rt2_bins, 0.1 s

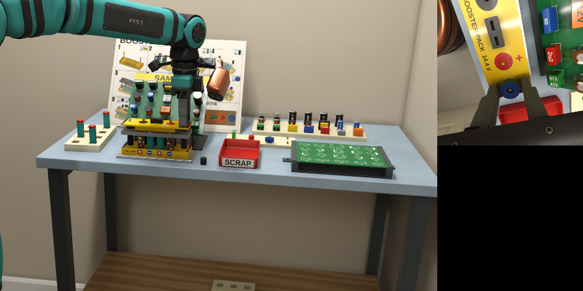R 564 -318 955, 1 0 -100, 100 -2 1, 32. Camera -696 -525 1312, 94 9 -32, 10 -99 3

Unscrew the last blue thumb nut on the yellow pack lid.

0 128 129 128 128 128 85 180
